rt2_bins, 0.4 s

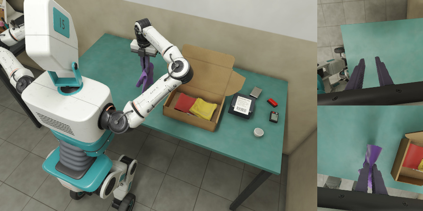R 437 -154 217, 0 0 -100, 8 -100 0, 9. L 372 326 178, 0 -1 -100, 100 8 0, 30. Base. Camera -360 -579 1018, 58 25 -77, 40 -91 1

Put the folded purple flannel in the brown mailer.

0 142 74 131 128 129 119 245 128 128 128 128 128 128 196 128 128 128
